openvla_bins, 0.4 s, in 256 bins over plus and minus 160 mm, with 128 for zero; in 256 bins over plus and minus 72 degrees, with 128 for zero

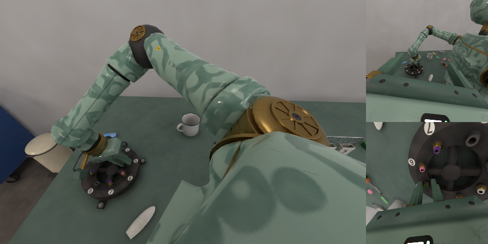R -215 147 520, 34 59 74, -94 26 22, 22. L -334 207 -40, 39 -59 71, 91 36 -20, 110. Base. Head -61 44. Camera 529, 0 -72 -69

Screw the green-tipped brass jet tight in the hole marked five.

129 128 129 101 81 69 51 128 128 128 128 128 128 255 128 128 128 128 128
